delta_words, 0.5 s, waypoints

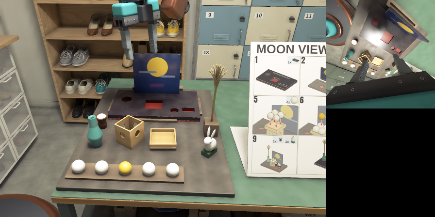R -55 222 640, 10 99 -10, 74 0 68, 70. Camera 433, 0 53 85, 100 0 0

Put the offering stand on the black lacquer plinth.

R left 17 down 32 near 61 tipaway 7 cw 36 tipleft 3
